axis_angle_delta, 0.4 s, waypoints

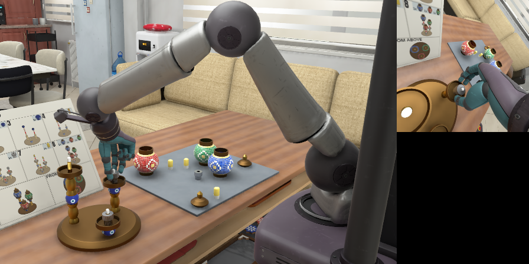R 566 178 134, -2 0 -100, 49 -87 -1, 35, tips 15 21 124, 24 71 125, 6 71 125, -10 41 61, -22 40 55. Base. Camera -220 772 566, 61 -73 -31, -76 -65 2

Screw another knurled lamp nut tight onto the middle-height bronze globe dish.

position: -0.2 0.1 0.0; rotation: 0.00 0.00 1.00 53.8; gripper: 3.5; thumb: 0.0 0.1 0.0; index: 0.0 0.0 0.0; middle: 0.0 0.1 0.0; ring: 0.0 -0.2 0.4; little: 0.0 0.0 0.2
base: 0.0 0.0 0.0
